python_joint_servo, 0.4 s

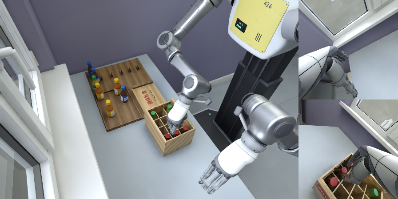R joints 45 13 -78 100 10 -78 74, 527 131 146, 1 2 -100, 93 36 2, 15, tips 15 28 134, 17 72 136, 7 47 71, -11 45 63. L joints 16 37 2 126 28 -103 30, 566 412 332, 0 0 -100, -98 -17 0, 104, tips 9 10 133, 25 -112 135, 7 -113 135, -11 -113 131. Torso joints 842. Base. Camera 867 538 964, -28 -58 -76, -90 43 0
right.servo_j([0.790, 0.235, -1.364, 1.746, 0.166, -1.357, 1.295])
right.gripper.move(0.015)
right.move_thumb(0.015, 0.028, 0.134)
right.move_index(0.017, 0.072, 0.136)
right.move_middle(0.007, 0.047, 0.071)
right.move_ring(-0.011, 0.045, 0.063)
left.servo_j([0.286, 0.643, 0.033, 2.199, 0.482, -1.790, 0.531])
left.gripper.move(0.104)
left.move_thumb(0.009, 0.010, 0.133)
left.move_index(0.025, -0.112, 0.135)
left.move_middle(0.007, -0.113, 0.135)
left.move_ring(-0.011, -0.113, 0.131)
torso.move(0.842)
base.move(0.000, 0.000, 0.000)

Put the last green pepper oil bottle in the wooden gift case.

right.servo_j([0.817, 0.400, -1.282, 1.888, 0.266, -1.371, 1.231])
right.gripper.move(0.014)
right.move_thumb(0.015, 0.029, 0.134)
right.move_middle(0.007, 0.047, 0.079)
right.move_ring(-0.010, 0.043, 0.070)
left.servo_j([0.288, 0.643, 0.033, 2.200, 0.482, -1.792, 0.532])
